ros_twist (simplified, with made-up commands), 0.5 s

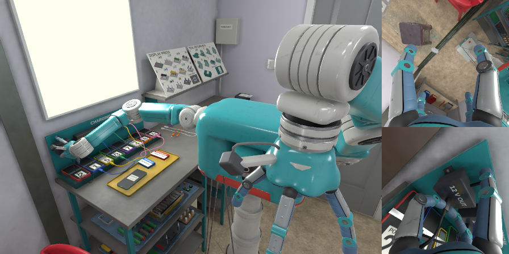R 331 -827 156, -10 -90 -42, -97 -1 25, 6, tips 0 -8 112, 82 0 119, 0 11 112, -81 0 119. L 538 219 488, 0 -1 -100, 0 -100 1, 126, tips 0 73 123, 73 0 123, 0 -73 123, -73 0 123. Base. Camera 803 245 741, -75 -51 -42, -56 83 -2

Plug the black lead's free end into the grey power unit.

right_twist: {linear: {x: -0.003, y: -0.010, z: 0.000}, angular: {x: 0.00, y: 0.00, z: 0.00}}
right_gripper: {position: 0.016}
right_thumb: {thumb_x: 0.000, thumb_y: -0.054, thumb_z: 0.037}
right_index: {index_x: 0.027, index_y: 0.000, index_z: -0.020}
right_middle: {middle_x: 0.000, middle_y: 0.067, middle_z: 0.059}
right_ring: {ring_x: -0.030, ring_y: 0.000, ring_z: -0.022}
left_twist: {linear: {x: 0.000, y: 0.000, z: 0.000}, angular: {x: 0.00, y: 0.00, z: 0.00}}
left_gripper: {position: 0.126}
left_thumb: {thumb_x: 0.000, thumb_y: 0.000, thumb_z: 0.000}
left_index: {index_x: 0.000, index_y: 0.000, index_z: 0.000}
left_middle: {middle_x: 0.000, middle_y: 0.000, middle_z: 0.000}
left_ring: {ring_x: 0.000, ring_y: 0.000, ring_z: 0.000}
cmd_vel: {linear: {x: 0.000, y: 0.000}, angular: {z: 0.000}}
